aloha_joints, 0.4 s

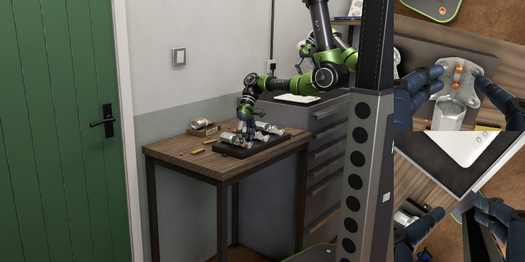R joints 7 -7 132 37 -103 131, 409 -197 285, 0 0 -100, -52 -85 0, 39, tips 0 -29 145, 12 28 146, -12 28 146. L joints 10 -23 109 -40 -93 -80, 280 328 73, 0 1 -100, -33 94 1, 41, tips 0 30 146, 12 -29 147, -12 -29 146. Torso joints 825. Base. Camera -891 1354 558, 80 -53 -28, -56 -83 -2
[0.172, -0.408, 1.909, -0.694, -1.621, -1.393, 0.33, 0.000, 0.030, 0.146, 0.012, -0.029, 0.147, -0.012, -0.029, 0.146, 0.125, -0.120, 2.311, 0.648, -1.802, 2.279, 0.31, 0.000, -0.029, 0.145, 0.012, 0.028, 0.146, -0.012, 0.028, 0.146, 0.825, 0.000, 0.000, 0.000]

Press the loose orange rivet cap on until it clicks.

[0.081, -0.398, 1.903, -0.675, -1.690, -1.332, 0.33, 0.000, 0.030, 0.146, 0.012, -0.029, 0.147, -0.012, -0.028, 0.147, 0.125, -0.120, 2.311, 0.648, -1.802, 2.279, 0.31, 0.000, -0.029, 0.145, 0.012, 0.027, 0.147, -0.012, 0.027, 0.146, 0.825, 0.000, 0.000, 0.000]
